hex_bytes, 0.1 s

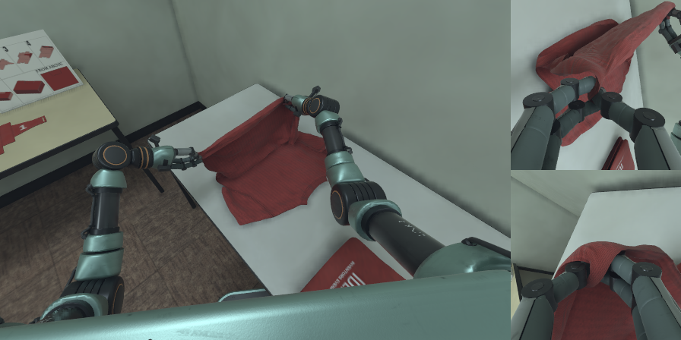R 136 516 713, -32 50 81, 74 67 -11, 0, tips 0 -7 146, 12 2 147, -12 4 147. L -194 515 420, 68 57 46, 61 -79 9, 0, tips 0 2 145, 12 -7 147, -12 0 145. Base. Head -6 54. Camera 710, 0 81 58, 100 0 0

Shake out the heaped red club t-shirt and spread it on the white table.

7FD800814800800800FFF80080080080080080080080080080E7F4807800800800FFF80080080080080080080080080090189E80D800800
